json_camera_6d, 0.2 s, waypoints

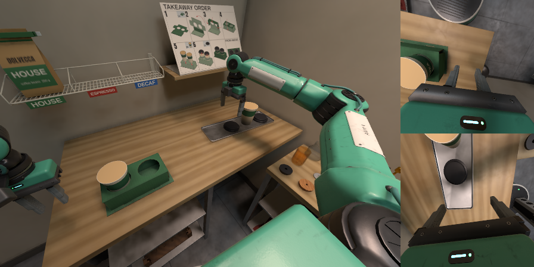R 150 -124 701, 0 78 63, 55 52 -65, 110. L -393 185 376, 2 81 59, -85 33 -42, 39. Base. Camera 516, 0 -77 -63
{"right": {"position": [0.150, -0.124, 0.701], "rotation": [0.836, -0.341, 0.429, 0.549, 0.524, -0.652], "gripper": 0.110}, "left": {"position": [-0.393, 0.185, 0.376], "rotation": [0.533, 0.492, -0.689, -0.846, 0.331, -0.418], "gripper": 0.039}, "base": [0.000, 0.000, 0.000]}

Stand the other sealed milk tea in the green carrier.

{"right": {"position": [0.194, -0.144, 0.728], "rotation": [0.837, -0.345, 0.425, 0.548, 0.526, -0.650], "gripper": 0.110}, "left": {"position": [-0.393, 0.185, 0.376], "rotation": [0.533, 0.492, -0.689, -0.846, 0.332, -0.418], "gripper": 0.039}, "base": [0.000, 0.000, 0.000]}
